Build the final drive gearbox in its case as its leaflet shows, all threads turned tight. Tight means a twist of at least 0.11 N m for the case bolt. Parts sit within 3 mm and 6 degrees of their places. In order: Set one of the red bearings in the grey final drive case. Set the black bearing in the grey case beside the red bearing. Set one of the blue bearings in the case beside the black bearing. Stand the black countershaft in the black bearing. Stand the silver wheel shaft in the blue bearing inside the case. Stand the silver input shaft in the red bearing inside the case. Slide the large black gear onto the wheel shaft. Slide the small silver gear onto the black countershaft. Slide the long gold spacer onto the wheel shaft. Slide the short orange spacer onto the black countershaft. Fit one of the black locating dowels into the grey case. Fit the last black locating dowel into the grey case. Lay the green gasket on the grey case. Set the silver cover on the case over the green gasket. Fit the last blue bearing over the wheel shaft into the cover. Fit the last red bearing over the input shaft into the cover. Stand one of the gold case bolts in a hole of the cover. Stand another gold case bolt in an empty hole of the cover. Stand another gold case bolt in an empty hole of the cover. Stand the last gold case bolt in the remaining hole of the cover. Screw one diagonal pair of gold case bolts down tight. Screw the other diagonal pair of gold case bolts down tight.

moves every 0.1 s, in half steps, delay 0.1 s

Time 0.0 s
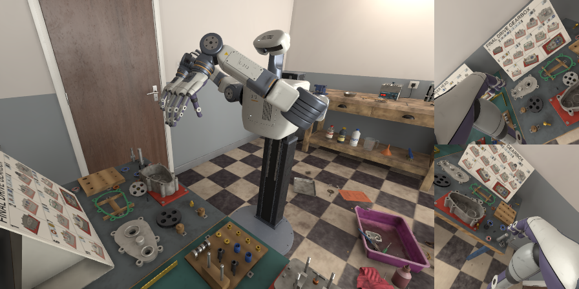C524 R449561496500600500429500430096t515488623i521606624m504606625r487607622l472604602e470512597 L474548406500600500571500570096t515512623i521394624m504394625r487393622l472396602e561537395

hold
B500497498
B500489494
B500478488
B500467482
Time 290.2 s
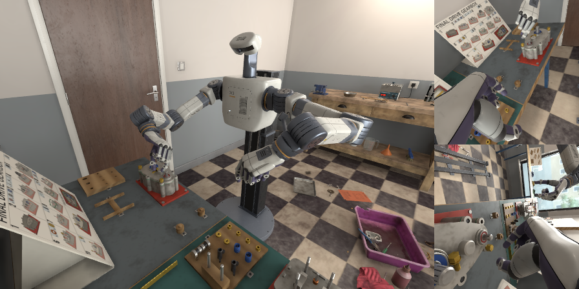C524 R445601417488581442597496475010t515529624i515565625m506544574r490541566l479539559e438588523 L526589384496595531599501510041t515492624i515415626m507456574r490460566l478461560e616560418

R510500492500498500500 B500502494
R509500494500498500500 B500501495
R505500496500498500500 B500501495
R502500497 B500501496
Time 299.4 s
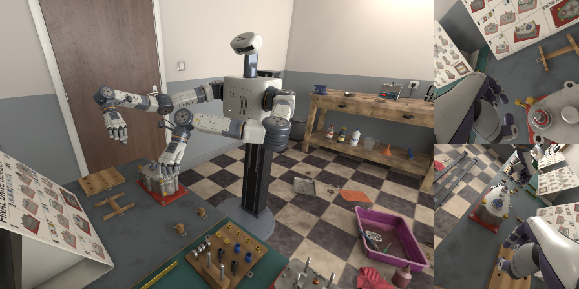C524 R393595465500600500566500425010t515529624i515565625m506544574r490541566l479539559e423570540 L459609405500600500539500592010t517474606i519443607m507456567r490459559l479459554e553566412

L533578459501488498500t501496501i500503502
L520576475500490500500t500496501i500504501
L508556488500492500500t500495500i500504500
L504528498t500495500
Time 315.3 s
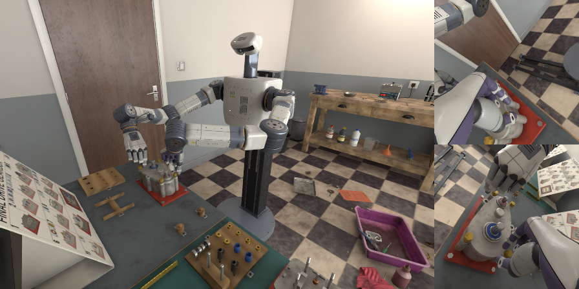C524 R419609441500600499558500419006t516532624i516563625m507544574r490540566l479539560e432584531 L459609428500600500540500408008t517469625i515438625m506456574r490460566l479461559e546567415

R467500467 L462500474t494498499
R480504462i500494499 L470502465t492496499
R505506472 L496506471t493495498
R529500486i500499500 L525500481t498499500
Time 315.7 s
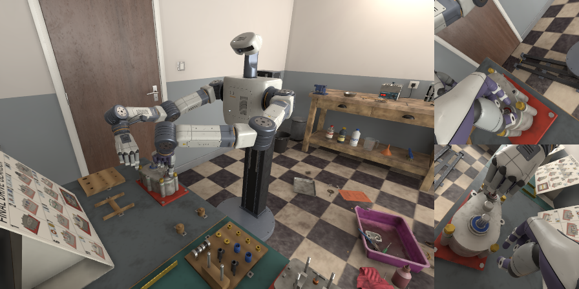C524 R414610434501600500558499419007t515532624i516562625m507544574r490540566l479539560e434576524 L453610423500600500540500408007t516469624i515438625m506456574r490460566l479461559e537565419

R545496504 L547498496t499500500
R544498521 L548498511t501501500
R531502533 L536502525e542504481
R517502538t511504500 L523502533501500498500t501500500i501507499e530502489
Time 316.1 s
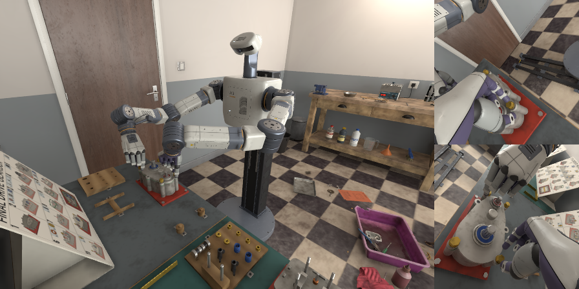C524 R421609436499600499558500419011t506527624i516562625m507544574r490540566l479539560e434580526 L460609423500600499540500408010t514469624i514432626m506456574r490460566l479461559e544567415

R497500529t509506499 L500498529i501505499
R473500515t502502500 L476500520i500501500
R456502494t499500500 L456502504
R455502477 L452502489
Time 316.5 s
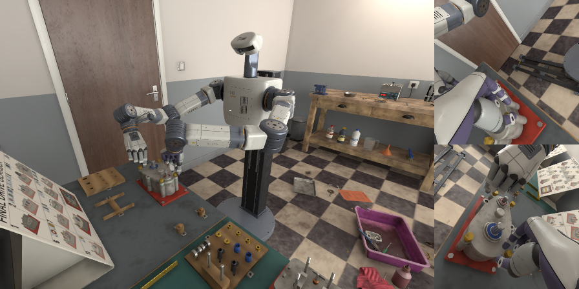C524 R419609441500600499558500419006t517532624i516562626m507544574r490540566l479539560e432584532 L459609428500600500540500408007t516469624i516438625m506456574r490460566l479461559e546567415

R467500467 L462502474
R479504464 L473506465
R505506472 L500510468t493499500
R530500484 L525500478t498500500
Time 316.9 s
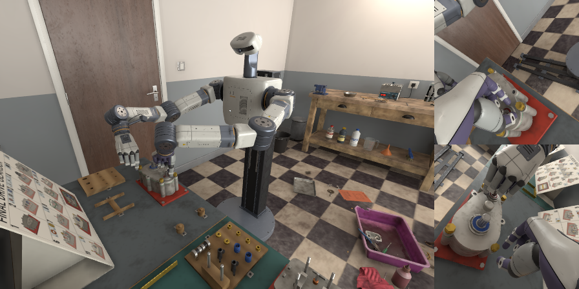C524 R414610435501600500558499419007t516531624i516562626m507544574r490540566l479539560e434576524 L453610423501600500540500408007t516469624i515438626m506456574r490460566l479461559e537566419

R544496506 L545498494
R541498521 L548500511t501500500e554502474
R531502533 L537502528t501500500
R519502540t509505500 L523500533i501507498
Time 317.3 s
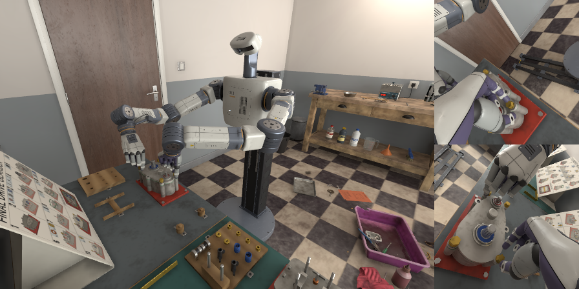C524 R421610436500600499558500419012t508526625i516562626m507544574r490540566l479539559e434581526 L460610423500600500540500408010t514469624i514432627m506456575r490460566l479461559e544566416

R497498529t507506499 L501498530
R471500514t502502500 L476500520i500501500
R456502494t499500500 L456504504
R455502477 L453502487i500499500
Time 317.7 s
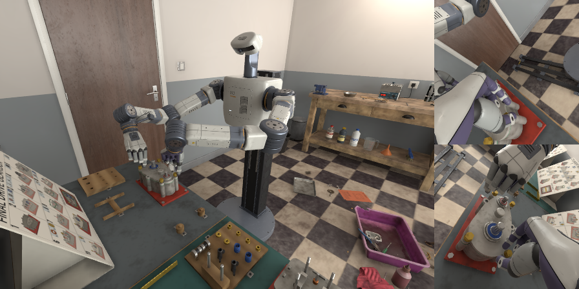C524 R419610441500600499558500419006t517532624i516562626m507544574r490540566l479539559e432584531 L459610428500600500540500408007t516469624i515438625m506456574r490460566l479461559e546567415

R466500465 L462500471
R479504464 L472504464t492498500
R505506472 L496508471t492496499
R529500486 L524500480t498499500
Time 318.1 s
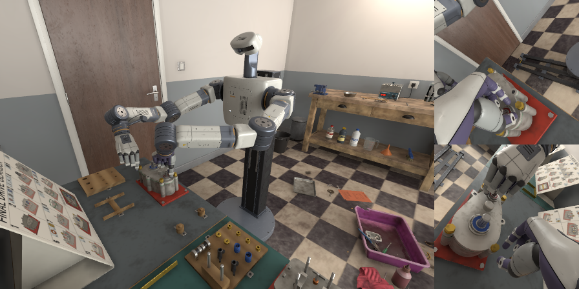C524 R414610435501600500558499419006t515532624i516562626m507544574r490540566l479539559e434576523 L453610423501600500540500408008t517469625i516438625m507456575r490460566l479461559e537566419

R545496504 L547498496t499499500
R541498521 L548500511t501495499i500504499m500500498r500500498l500500499e554504474
R526502530 L530502523t501500500i501503500m500500499r500500499l500500501
R510500531t510504500 L514500526i501507499m500501500r500501500l500500501
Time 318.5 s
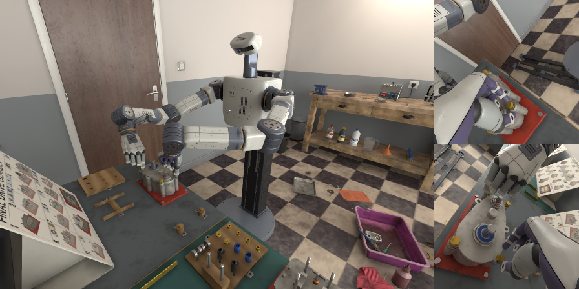C524 R421610437500600500558500419011t510527625i516562626m507544574r490540566l479539559e433583528 L460610424500600500540500408006t515466624i515435626m506456573r490460565l479461559e546566415

R495488514t508506499 L497490515m500500501r500500501l500500501
R483482496t502502500 L484482499i500501500
R479476485t499500500 L475476490i500499500
R480474486 L477474491
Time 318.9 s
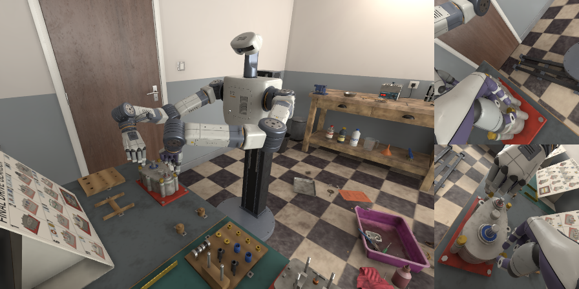C524 R420607438500600499558499419006t517532624i516562626m507544574r490540566l479539559e433582528 L459607425500600500540500408006t515468624i516438625m506456574r490460566l479461560e545566415

R488480492 L486478495
R497490498
hold
hold
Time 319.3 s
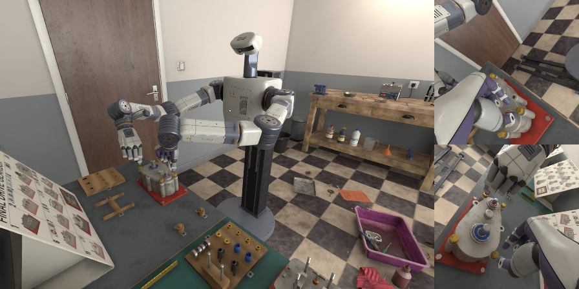C524 R418604437500600499558499419007t515531624i516562626m507544574r490540566l479539559e433577525 L456604425500600500540500408007t515468624i516438625m506456574r490460566l479461560e541564417

hold
hold
R503510502 L506510502
R507522505 L511522502
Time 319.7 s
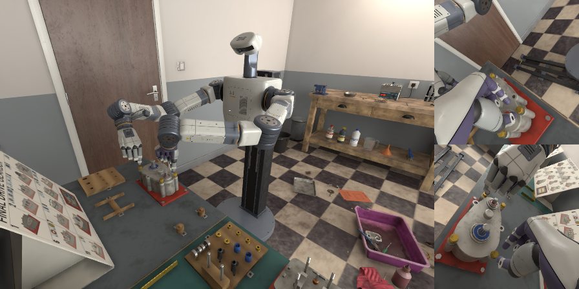C524 R418604437500600499558499419007t515531624i516562626m507544574r490540566l479539559e433577525 L456604424500600500540500408007t515468624i516438625m506456574r490460566l479461560e541564417

R505528503 L509528501
R500526500e498508506 L500526500
R487516494 L485516494
R479506485500502500500 L476506489
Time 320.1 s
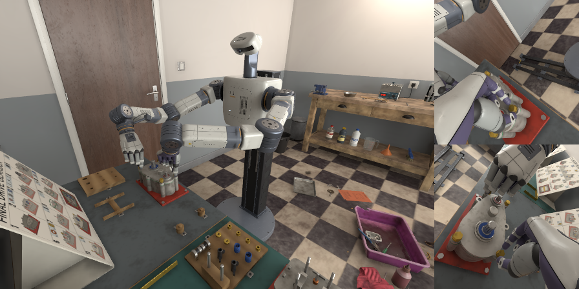C524 R418610437500600500558500419007t515531624i516562626m507544574r490540566l479539559e433580527 L457609424500600500540500408007t515468624i516438625m506456574r490460566l479461560e543566416

R492500480 L487500484
R514500483 L510500482
R532500500 L533500494e537498482
R541498518 L544500511
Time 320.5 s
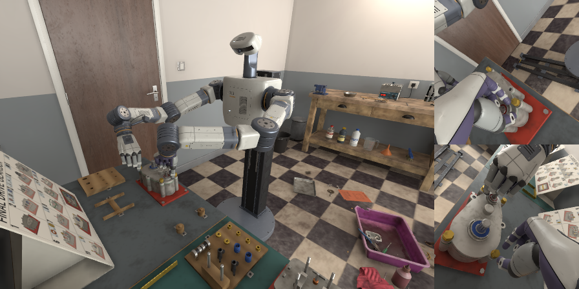C524 R418610434500600499557500418007t514531624i516562626m507544574r490540566l479539559e434578524 L456610421500600500540500408007t515468624i516437625m506456574r490460566l479461560e540566418

R532500534 L538500526
R520500538t508505500 L526500533i501507499
R494498527 L500500529
R469502513t501501500 L473502518i500501500
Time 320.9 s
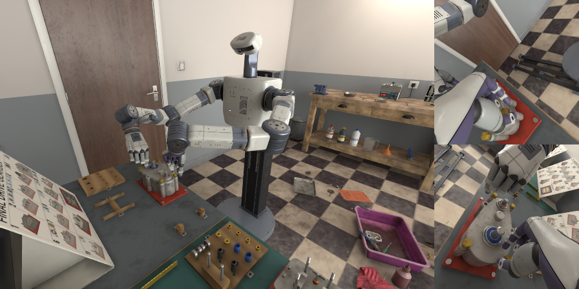C524 R423610440500600499558500418007t515531625i516562626m507544574r490540566l479539559e432584531 L463610427500600500540500408007t515468624i516437625m506456574r490460566l479461560e548567414

R456502494 L454502503
R456502479 L452500489
R467500467t499500500 L464500475
R480504465 L472502466
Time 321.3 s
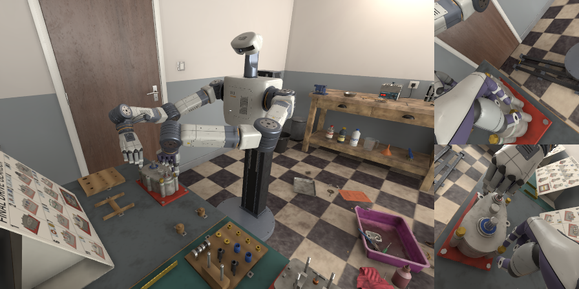C524 R416609438500600499558499418009t516531625i515566626m507544574r490540566l479539559e432580528 L456609426500600500540500408012t522474625i516438625m506456574r490460566l479461560e541567417

R506504473 L498504472t495496499
R529498486 L525498481t498499499
R545496504 L547500496e549502475
R542500519 L549502509t501500500e555502472
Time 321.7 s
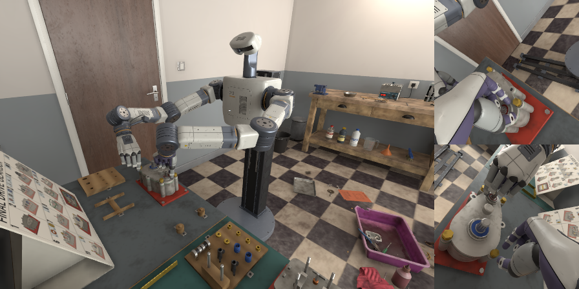C524 R418610434500600499557499418007t514531625i516562626m507544574r490540566l479539559e435577523 L456610421500600500540500408007t514468624i516437625m506456575r490460566l479461560e539566418

R531504533 L538502526
R519502540t510504500 L525502531i501507499
R497498529t509506499 L500498529i500505499
R471500514t502502500 L475500519i500501500
